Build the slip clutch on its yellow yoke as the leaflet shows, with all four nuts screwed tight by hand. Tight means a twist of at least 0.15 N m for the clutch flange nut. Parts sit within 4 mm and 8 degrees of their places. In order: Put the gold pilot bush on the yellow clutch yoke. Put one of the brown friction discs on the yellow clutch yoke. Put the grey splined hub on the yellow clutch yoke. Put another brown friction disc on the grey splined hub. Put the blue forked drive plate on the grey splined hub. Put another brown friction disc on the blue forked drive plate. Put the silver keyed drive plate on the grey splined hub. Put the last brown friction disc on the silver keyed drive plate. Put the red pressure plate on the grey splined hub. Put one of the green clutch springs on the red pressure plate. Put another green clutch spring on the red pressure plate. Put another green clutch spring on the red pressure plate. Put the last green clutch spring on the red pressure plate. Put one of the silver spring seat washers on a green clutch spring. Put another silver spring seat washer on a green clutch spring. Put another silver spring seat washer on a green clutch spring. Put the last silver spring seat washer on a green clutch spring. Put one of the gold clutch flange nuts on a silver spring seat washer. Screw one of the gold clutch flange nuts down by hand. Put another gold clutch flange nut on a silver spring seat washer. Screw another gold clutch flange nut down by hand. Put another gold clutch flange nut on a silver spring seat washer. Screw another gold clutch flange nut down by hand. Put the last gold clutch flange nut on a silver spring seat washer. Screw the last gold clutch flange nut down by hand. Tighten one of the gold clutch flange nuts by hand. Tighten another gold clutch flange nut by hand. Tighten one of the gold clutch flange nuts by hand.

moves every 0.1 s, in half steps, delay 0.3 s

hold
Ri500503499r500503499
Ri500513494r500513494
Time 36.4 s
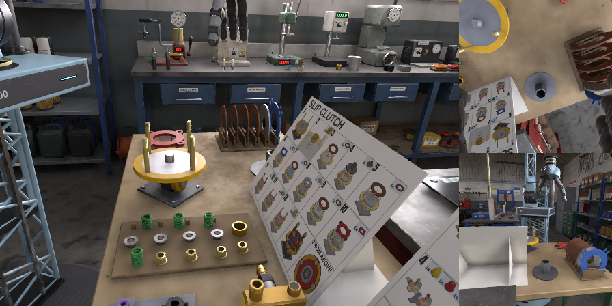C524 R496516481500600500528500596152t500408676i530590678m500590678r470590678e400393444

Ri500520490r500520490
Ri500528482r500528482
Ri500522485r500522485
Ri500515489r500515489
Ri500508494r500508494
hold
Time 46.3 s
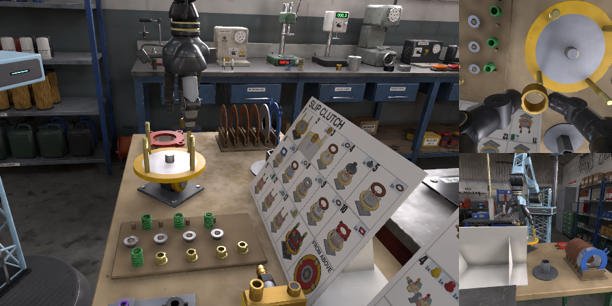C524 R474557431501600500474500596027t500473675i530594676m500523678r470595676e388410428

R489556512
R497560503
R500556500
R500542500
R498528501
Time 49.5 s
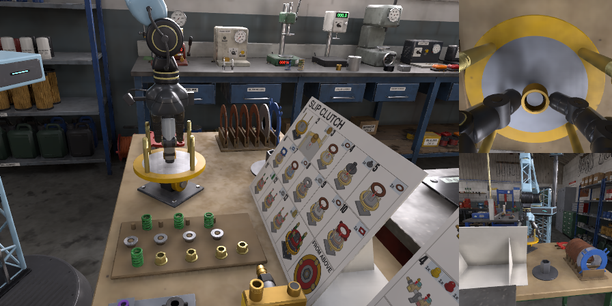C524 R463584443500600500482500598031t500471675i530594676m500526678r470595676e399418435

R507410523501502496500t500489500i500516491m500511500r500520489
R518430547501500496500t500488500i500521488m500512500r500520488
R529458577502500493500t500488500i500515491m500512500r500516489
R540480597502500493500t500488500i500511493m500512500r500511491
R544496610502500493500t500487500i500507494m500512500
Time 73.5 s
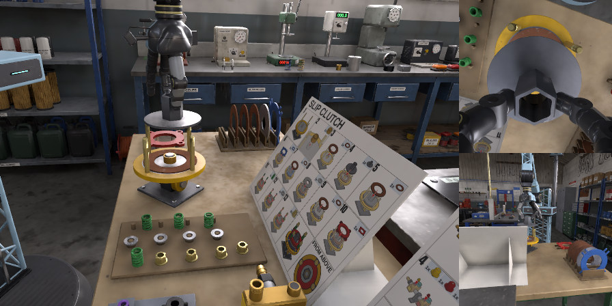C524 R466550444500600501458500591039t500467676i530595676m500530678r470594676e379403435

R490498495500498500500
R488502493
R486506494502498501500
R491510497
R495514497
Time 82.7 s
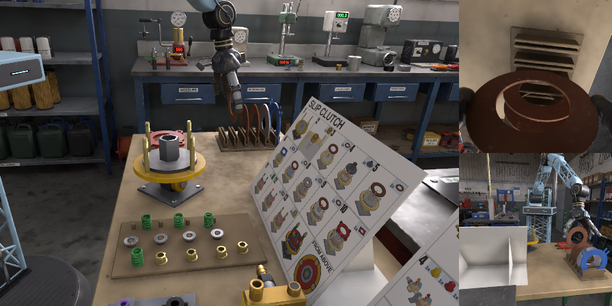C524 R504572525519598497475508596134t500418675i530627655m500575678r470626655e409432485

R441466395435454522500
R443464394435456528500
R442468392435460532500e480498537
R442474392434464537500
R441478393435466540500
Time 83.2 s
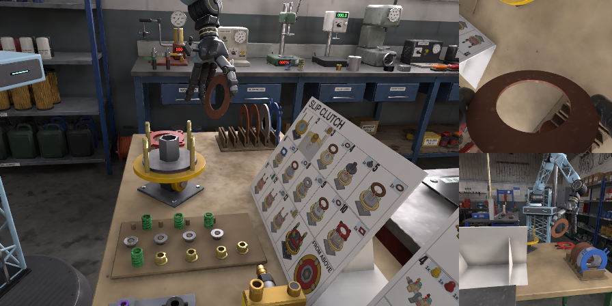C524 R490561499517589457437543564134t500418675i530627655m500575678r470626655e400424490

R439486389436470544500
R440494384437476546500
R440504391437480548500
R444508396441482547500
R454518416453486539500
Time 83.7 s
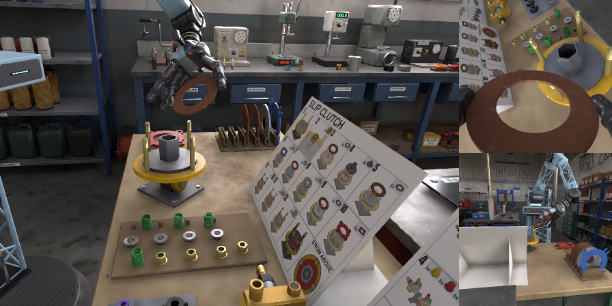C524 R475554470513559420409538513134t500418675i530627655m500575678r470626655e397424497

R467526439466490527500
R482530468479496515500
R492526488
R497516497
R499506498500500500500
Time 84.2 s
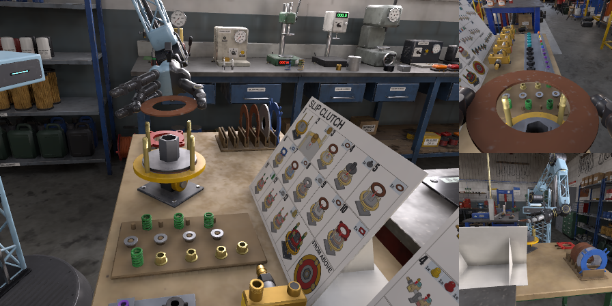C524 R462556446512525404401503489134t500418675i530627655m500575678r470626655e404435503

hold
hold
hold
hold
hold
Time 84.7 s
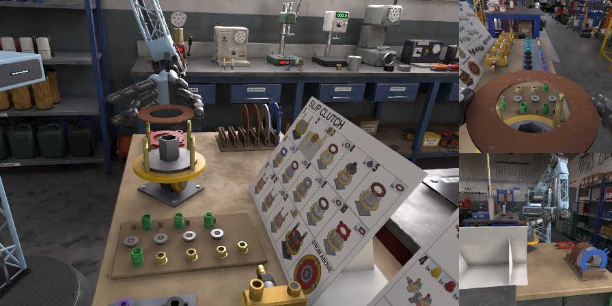C524 R461560445511521403401500488134t500418675i530627655m500575678r470626655e406440505

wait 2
R500506500
R502514499
R504526499498500501500
R504534499
R504542499
R502544499
R500548500501500502500
R500550500
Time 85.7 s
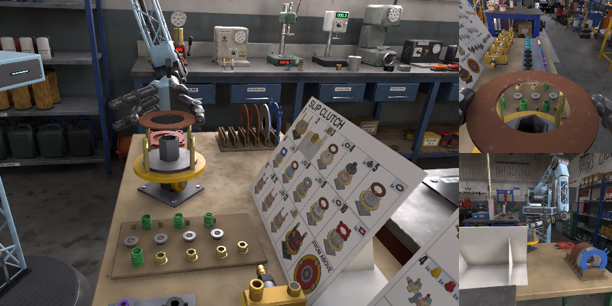C524 R462565445511520403401500489134t500418675i530627655m500575678r470626655e409444507

R499552498500500500500
R499552498
R499550498
R499546498
R499538498
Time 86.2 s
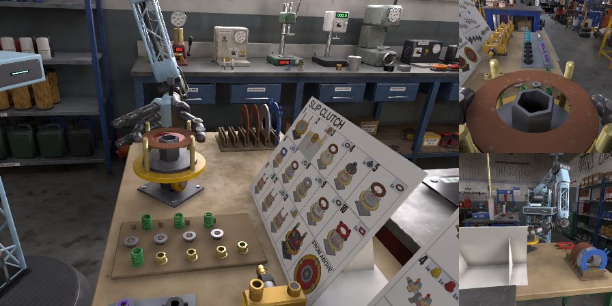C524 R462577445511520403401499489134t500418675i530627655m500575678r470626655e414455509

R498530499
R498518499
R499510498
R499504498
hold
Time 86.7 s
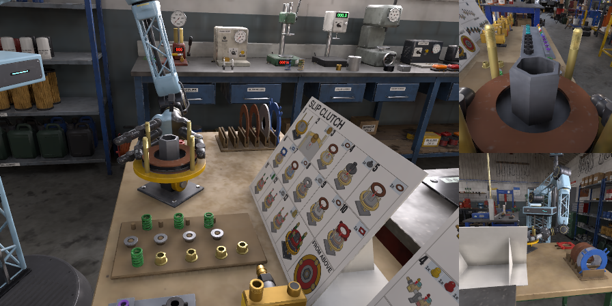C524 R462588445511520403401500489134t500418675i530627655m500575678r470626655e418465511

hold
Rt500503501i500501499m500496501r500501499
Rt500499500i500501500m500500501r500501500
Rm500501500r500501500
Rt500499500
Rt500499500i500499501m500501500r500500501
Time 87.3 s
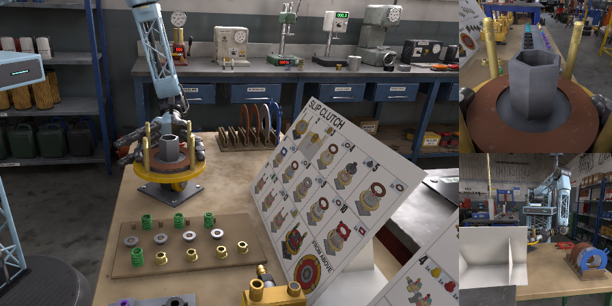C524 R462590445511520403401500489134t500418675i530627655m500576678r470626655e418466511

Rt500498500i500497503r500499501
Rt500495500i500497503m500505500
Rt500494501i500500501m500509500
R498500501t500492501m500509500r500499501
R499498502t500496501
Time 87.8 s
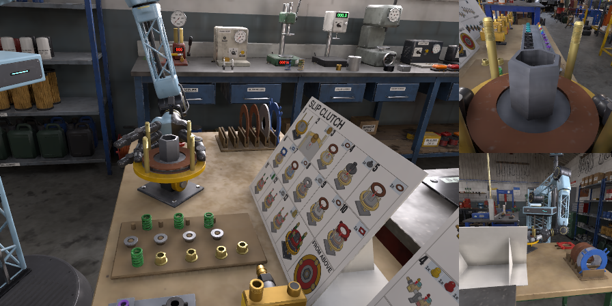C524 R462590445511520403401500489140t500415674i530625656m500578678r470626656e418466511

R497496509
R494492516t500504502r500499501
R494484514t500505503
R497474505t500505503i500501499
R499458498t500504502
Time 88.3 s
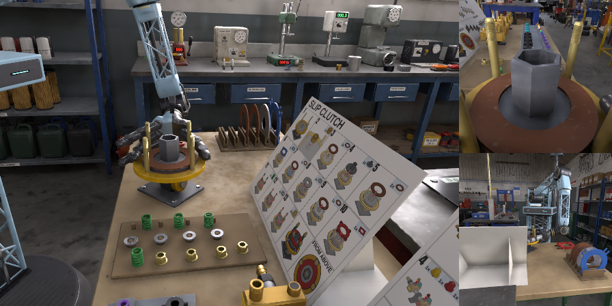C524 R462589446510520403401499489152t500406674i530624658m500588678r470626656e418466511

R499440498t500504502
R499422498
R499412496
R499408496
R499406498t500501500
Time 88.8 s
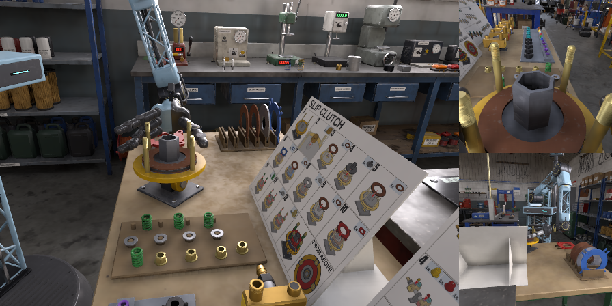C524 R462579448511520403401499488152t500410677i530623658m500588678r470625657e414458511

R512416511505502494500t500499499
R527430527513506488500
R549452550526510475500t500498498
R566472572536512466500t500499499
R580488587544512460500
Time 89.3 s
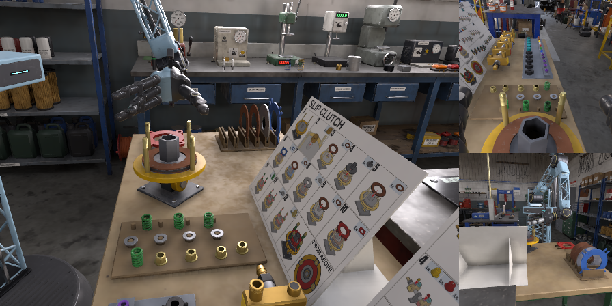C524 R463557449511523403401502489152t500412677i530623658m500588678r470625657e405439506

R586494593547514456500
R587494595549516456500
R586496593552516457500
R589498594553518461500
R588500592554522463500
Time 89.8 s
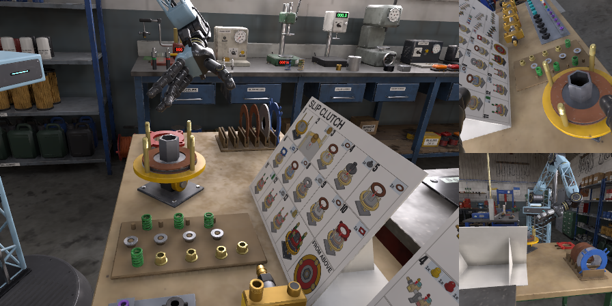C524 R482552470512551415407535508152t500410676i530623658m500588678r470625657e401430501

R588504592554528465500
R588508592555530469500
R588510592556530473500
R588514592555532475500
R588516591556534479500
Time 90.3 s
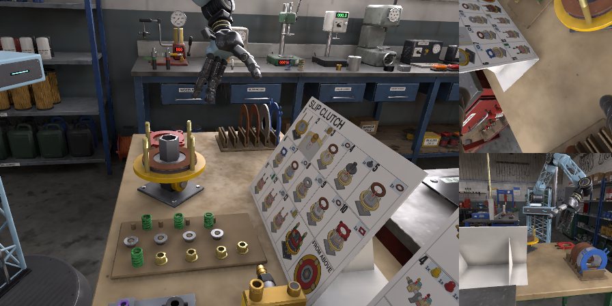C524 R505552495519579441428552547152t500410676i530623658m500588678r470625657e404431496

R588518592557536483500
R589518588558536485500
R585520587557536487500
R574526578551532489500
R560532561541526490500
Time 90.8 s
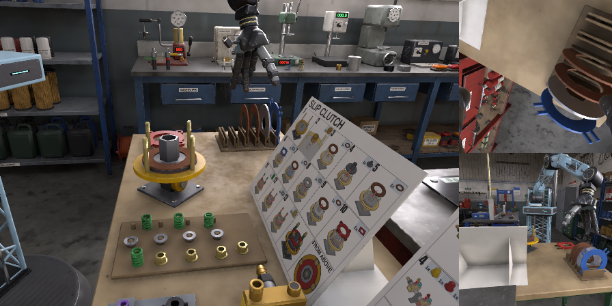C524 R528556520523595477459531586152t500410676i530623658m500588678r470625657e415442491

R537534539527516492500
R518530520513506496500
R504518507
R500508500
R499500498501500498500
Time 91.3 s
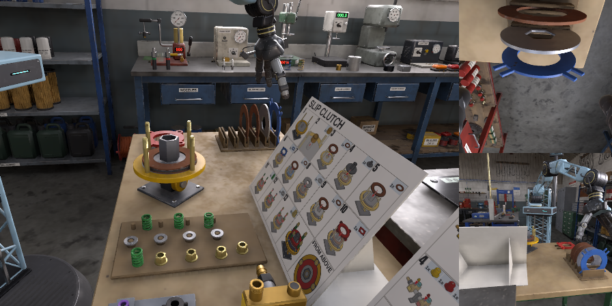C524 R543562536528596504482501598152t500410676i530623658m500588678r470625657e424457488

hold
R500500500
hold
hold
R498512501502500501500
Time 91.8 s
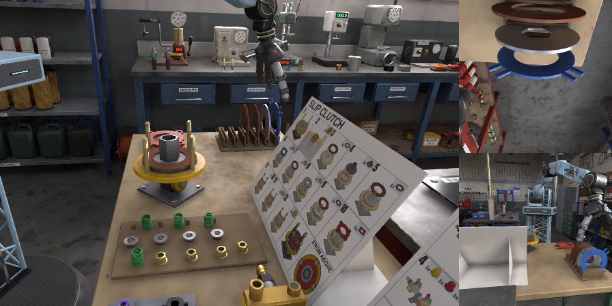C524 R544564536529596505482500598152t500410676i530623658m500588678r470625657e425458487

R498530499504500501500
R499556496507500502500
R499572498507498502500
R499586498506500500500
R500586500504500499500
R498576499
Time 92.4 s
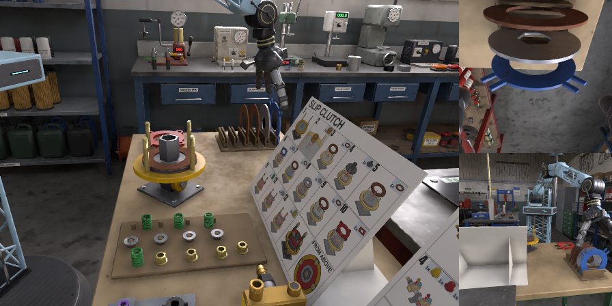C524 R543572536528596508482497598152t500410676i530623658m500588678r470625657e426460486

R498560501
R500540500
R500522500
R499510498
hold
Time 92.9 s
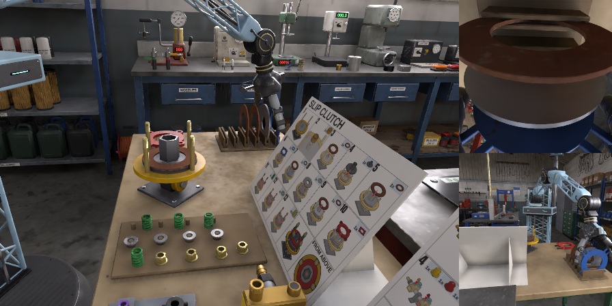C524 R543591536528596510482495598152t500410676i530623658m500588678r470625657e430471486

hold
hold
R500498500
hold
hold
R500498500
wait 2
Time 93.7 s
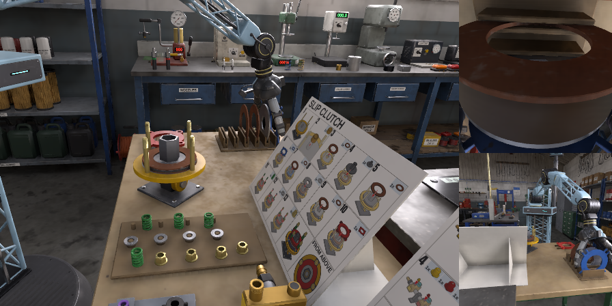C524 R543593536528595510482495598152t500410676i530623658m500588678r470625657e431473486

hold
Rt500503500m500496500
Rt500507500m500493500
Rt500510500m500490500
Rt500511500m500490500
Rt500503501i500501499m500493502r500499501
Rt500509503i500497502m500482504r500496504
Rt500517505i500494505m500469505r500492507
Rt500520504i500491507m500468503r500491508
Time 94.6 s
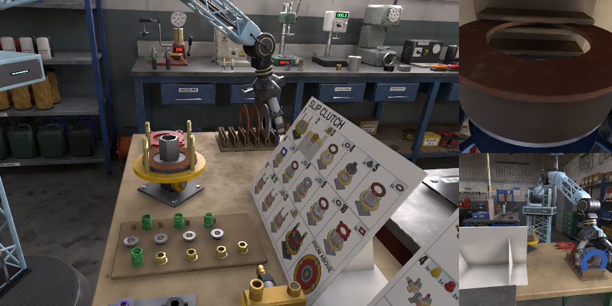C524 R543593536528595510482495598136t500419676i530623658m500579678r470625657e431473486

Rt500522503i500493505m500467502r500492507
Ri500495503r500491506
Ri500498501r500493505
Rr500494504
hold
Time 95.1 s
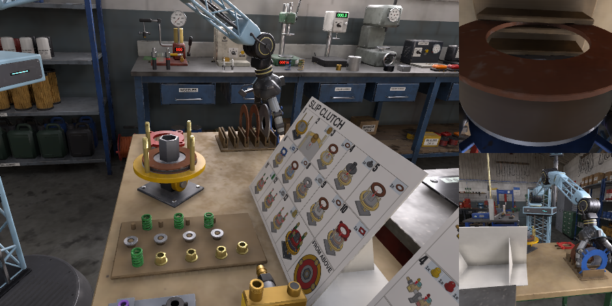C524 R543593536528595510482495598134t500419677i530609670m500577679r470616665e431473486

hold
Ri500505497m500470502r500509493
Rt500519504r500509493
Rr500509493
R500498500500500500500i500504497r500509492
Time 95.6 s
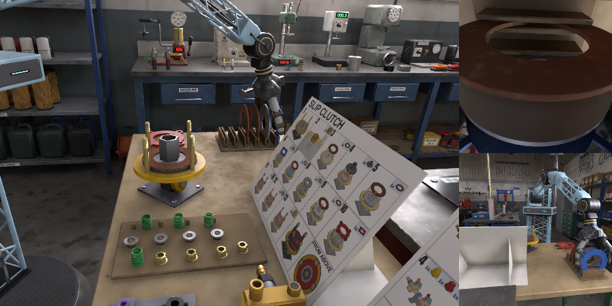C524 R543593536528595510482495598134t500417676i530603673m500575679r470611668e431473486

Ri500504497r500509492
Ri500504497r500504497
Rr500500499
hold
hold
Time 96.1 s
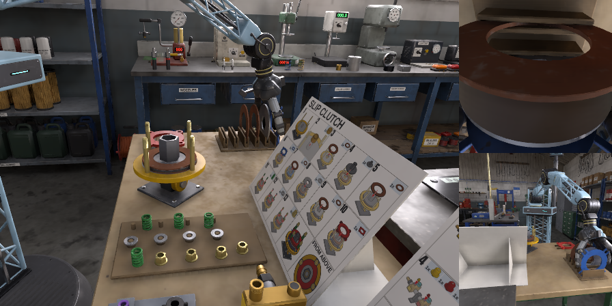C524 R543593536528596511482494598134t500417676i530607671m500575679r470623659e431473485

R500494500
R500486500
R500470500
R500456500
R498442501
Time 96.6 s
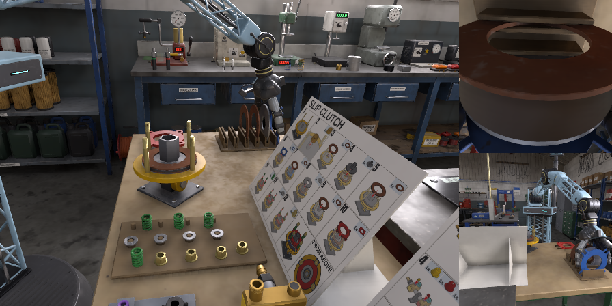C524 R543593536528596510482495598134t500417676i530608670m500575679r470621659e431473486

R498436499
R499420498
R498412499
R498404501
R497408497498498501500
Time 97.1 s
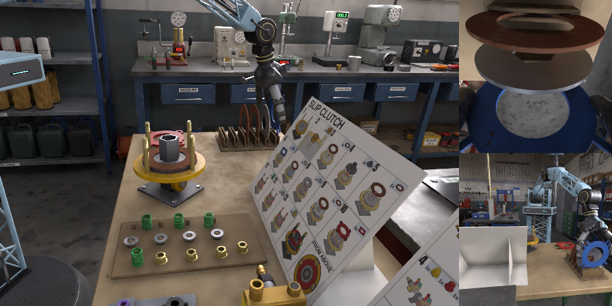C524 R543580536528595511482494598134t500417676i530608670m500575679r470621659e429466485

R489418484492494502500
R474432468484488503500
R453452449473480506500
R439468435462472507500
R430482427457470509500
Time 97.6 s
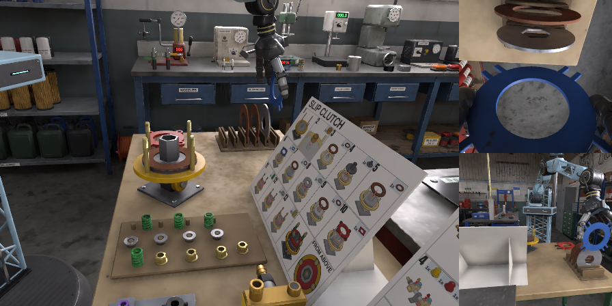C524 R542559534527596508479498598134t500417676i530608670m500575679r470622659e424455483

R427484424454468508500
R426484420454468508500
R425484418453468510500
R425486418454468514500
R426488420453470516500
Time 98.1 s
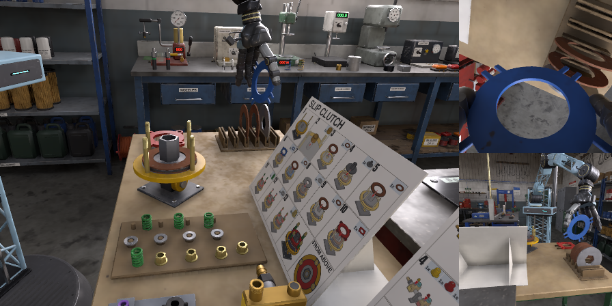C524 R526552516523596482454527585134t500417676i530608670m500575679r470622659e415440484

R426488420454472520500e466470525
R426492420454472522500
R426496420455472524500
R425502418456474526500
R426504420456478528500
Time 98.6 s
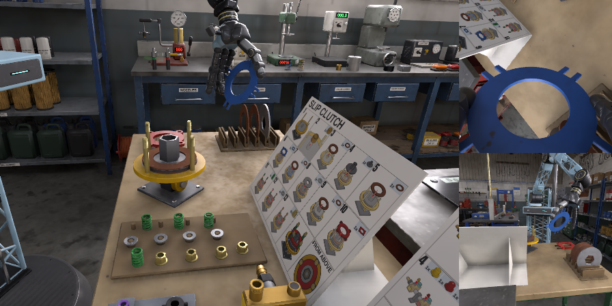C524 R507549495521585452429547553134t500418676i530608670m500575679r470622659e404428487

R426508420457480530500
R426510420455482532500
R425510416456482534500
R425510416457484536500
R425510418458486535500
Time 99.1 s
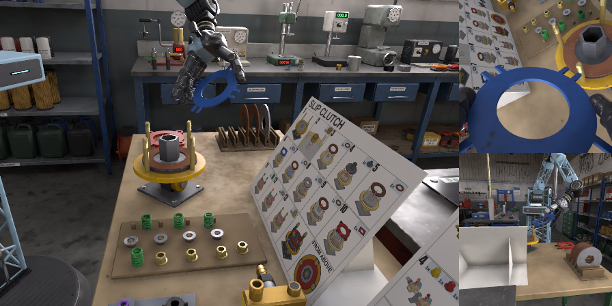C524 R487549474516567427410540518134t500418676i530608670m500575679r470622659e399423491

R428512419458488535500
R431516425462488532500
R444524440468490526500
R460532458479492519500
R479532477486496510500
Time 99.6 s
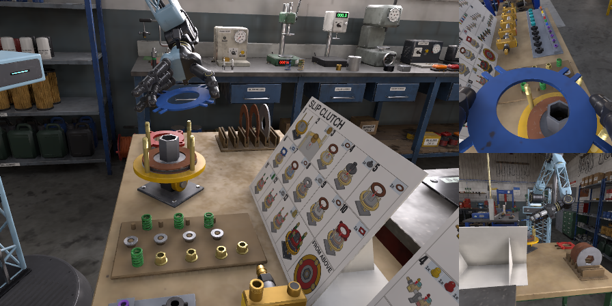C524 R469552453511541409401513494134t500418676i530608670m500575679r470622659e400426495

R491524490
R498512499
hold
hold
hold
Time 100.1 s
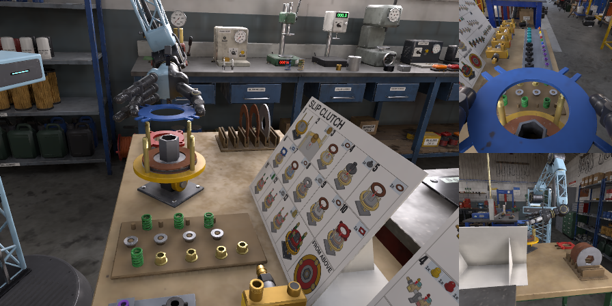C524 R462558445512529405401500488134t500418676i530608670m500575679r470622659e404433499

hold
Rr500502499
Ri500504497
Rr500502498
Rr500503498
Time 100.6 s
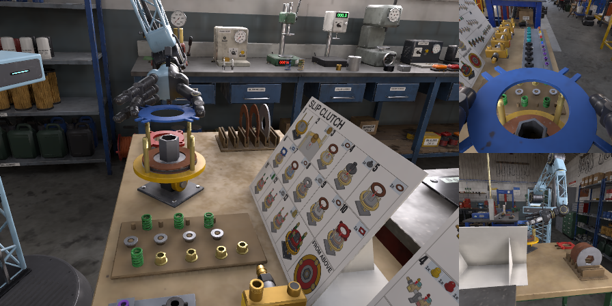C524 R462559445512529405401500488134t500418676i530608670m500575679r470622659e405434499

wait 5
R500504500
R500510500502500501500
R499520498
R501526498502500501500
R501532498502500501500
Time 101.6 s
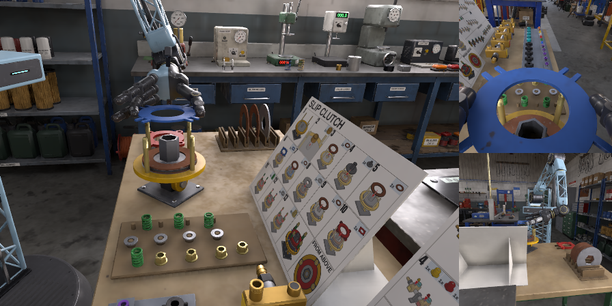C524 R462559445512529405401500488134t500418676i530608670m500575679r470626655e405434499

R502532499
R500530500502498499500
R500528500
R498532501
R500538500
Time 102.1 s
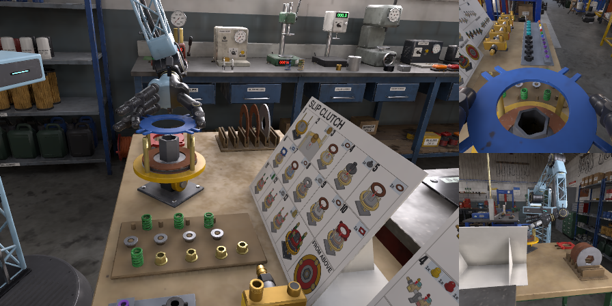C524 R462566445511531406401499488134t500418676i530608670m500575679r470626655e408439500

R500544500
R498548499
R497554497501500502500t500511503
R496550495
R496540495i500504497
